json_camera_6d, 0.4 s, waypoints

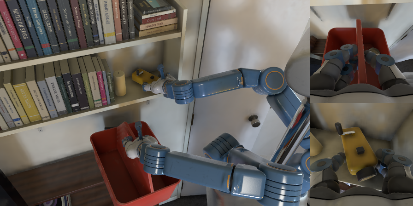R 0 -90 1101, -46 -23 86, 86 -35 37, 58, tips 0 -41 116, 14 38 117, -16 42 117. L -69 139 923, -34 -8 94, 91 -28 31, 2, tips 0 12 115, 15 -14 116, -15 -9 120. Camera 1182, 0 -72 -69
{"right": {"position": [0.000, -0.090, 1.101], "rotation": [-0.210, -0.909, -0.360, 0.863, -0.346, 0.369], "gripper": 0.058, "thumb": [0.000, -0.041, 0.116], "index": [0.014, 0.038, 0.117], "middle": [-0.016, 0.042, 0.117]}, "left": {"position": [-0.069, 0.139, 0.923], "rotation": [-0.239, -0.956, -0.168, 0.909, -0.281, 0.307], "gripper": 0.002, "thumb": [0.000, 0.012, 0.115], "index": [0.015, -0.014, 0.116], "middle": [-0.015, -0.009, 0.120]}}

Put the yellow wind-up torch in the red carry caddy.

{"right": {"position": [0.051, -0.032, 0.972], "rotation": [-0.431, -0.803, -0.412, 0.601, -0.596, 0.533], "gripper": 0.044, "thumb": [0.000, -0.015, 0.106], "index": [0.016, 0.017, 0.111], "middle": [-0.015, 0.021, 0.112]}, "left": {"position": [-0.068, 0.139, 0.920], "rotation": [-0.238, -0.956, -0.173, 0.909, -0.281, 0.307], "gripper": 0.000, "thumb": [-0.001, -0.010, 0.094], "index": [0.013, 0.002, 0.106], "middle": [-0.012, 0.006, 0.111]}}
